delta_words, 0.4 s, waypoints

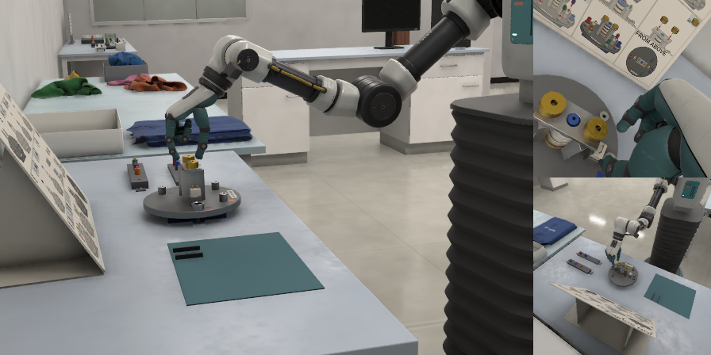R -168 300 1377, 0 100 -4, -98 -1 -22, 17, tips 15 24 125, 15 70 126, 6 43 74, -10 40 66, -21 39 59. Base. Camera 407, -1 25 97, 100 2 0

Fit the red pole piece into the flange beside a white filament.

R left 1 up 6 tipright 1 close 1t500500500i500501500m500500500r500500499l500500500 B500500500
